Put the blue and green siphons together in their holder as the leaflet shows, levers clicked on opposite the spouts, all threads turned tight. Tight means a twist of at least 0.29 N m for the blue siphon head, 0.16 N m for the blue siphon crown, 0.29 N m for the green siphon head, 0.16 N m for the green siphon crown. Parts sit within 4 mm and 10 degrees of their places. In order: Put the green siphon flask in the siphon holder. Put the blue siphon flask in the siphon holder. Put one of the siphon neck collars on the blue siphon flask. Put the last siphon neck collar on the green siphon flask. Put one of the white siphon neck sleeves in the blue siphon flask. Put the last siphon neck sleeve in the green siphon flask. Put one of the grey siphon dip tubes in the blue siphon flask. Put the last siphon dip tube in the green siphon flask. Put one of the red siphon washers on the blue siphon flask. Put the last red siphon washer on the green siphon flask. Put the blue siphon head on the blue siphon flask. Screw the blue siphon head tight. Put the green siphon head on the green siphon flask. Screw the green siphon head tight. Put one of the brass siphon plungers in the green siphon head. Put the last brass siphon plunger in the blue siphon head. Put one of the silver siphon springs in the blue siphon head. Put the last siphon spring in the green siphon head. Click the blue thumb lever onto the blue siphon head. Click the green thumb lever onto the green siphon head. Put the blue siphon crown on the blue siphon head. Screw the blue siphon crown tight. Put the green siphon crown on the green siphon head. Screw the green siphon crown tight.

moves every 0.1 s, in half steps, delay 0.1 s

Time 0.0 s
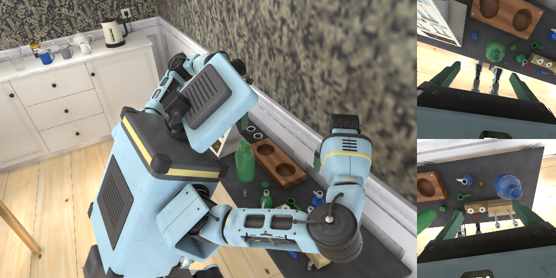C537 R574676415500600500549500413110e547637344 L505663492500600500549500413110e453624547

hold
E509492
E530475
E551457
E559451
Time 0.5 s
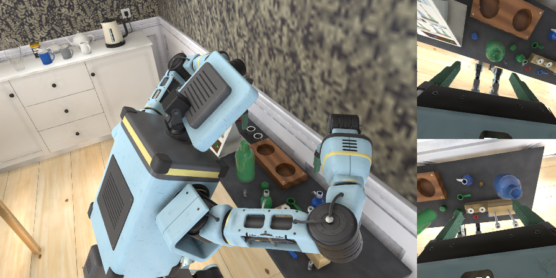C537 R574676415500600500549500413110e547637344 L505663492500600500549500413110e453624547

E544462
hold
hold
hold
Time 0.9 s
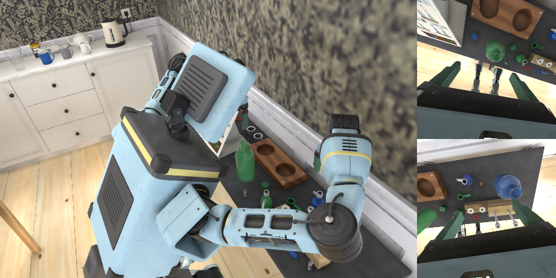C537 R574676415500600500550500413110e547637344 L505663492500600500549500413110e453624547

hold
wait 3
R500494500e504508500 L500494500e508510502
R500480500e510512503 L498482499e518516505
R500468500e509506505 L500468500e521512503
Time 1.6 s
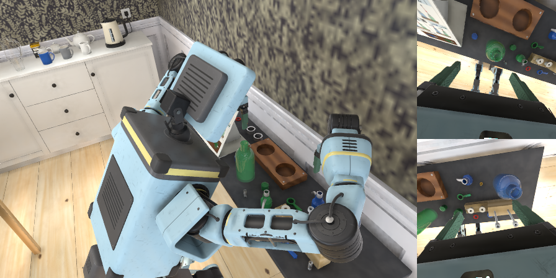C537 R574676415500600500550500413110e548638344 L505663492500600500549500413110e454625547

R500458500e508496507 L501458498e519502499
R498448499e506492510 L499450497e519494495
R500450500501500498500e504484509 L498450499501500498500e512486495
R500462500e502482505 L500462500e506482497
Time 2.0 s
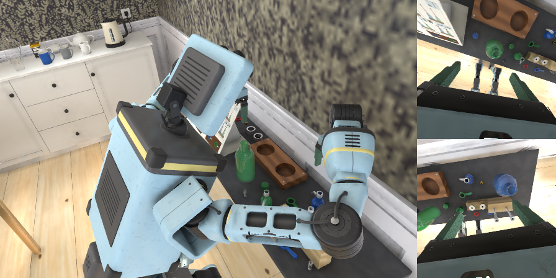C537 R574666415500600500550500413110e550637345 L505654492500600500549500413110e458625547

R500462500e502480505 L500464500e507480495
R500460500e501476507 L500460500e507476495
R500458500e501472507 L500458500e505472496
R498454499e499470506 L500454500e504468493
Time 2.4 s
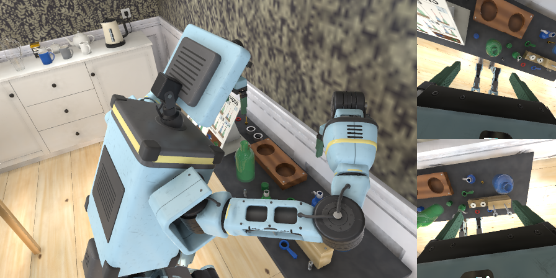C537 R574657415501600501550500413110e550633347 L505645492501600500549500413110e459621546

R498454499e499470506 L500454500e504468493
R500454500e498468508 L498454499e502468492
R500462500e499472506 L498462499e501472494
R501464498e497474505 L500464500e501474494
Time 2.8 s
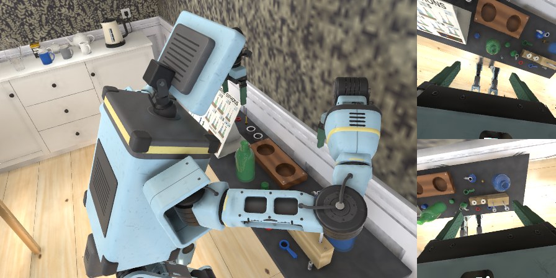C537 R573647415501600501550500413110e550626348 L505635492501600500549500413110e460614545

R501460498e496470507 L502460501e498468492
R500464500e494470506 L500466500e495468493
R499472502e492466502 L500470500e492468493
R502482501e491466500 L502480501e489470496
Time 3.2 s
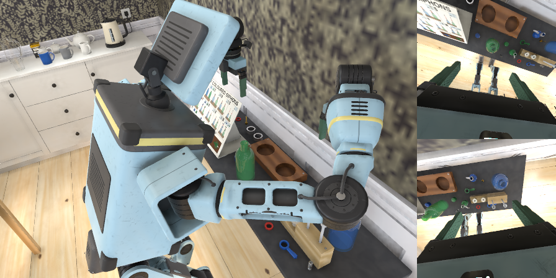C537 R574639415501600501550500413110e549620349 L505627492501600500549500413110e459608543

R502498501499500502500 L503496502499500502500
R502506501
hold
hold
